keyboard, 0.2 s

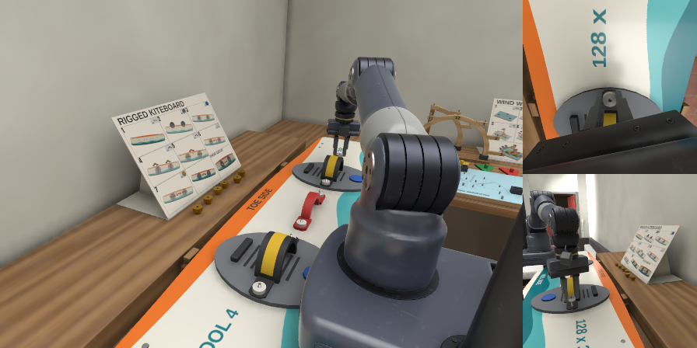R 304 409 1105, 0 100 0, 99 0 -11, 23. Base. Camera 477, 1 42 91, 100 -3 0

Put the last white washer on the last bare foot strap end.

> w1 x22
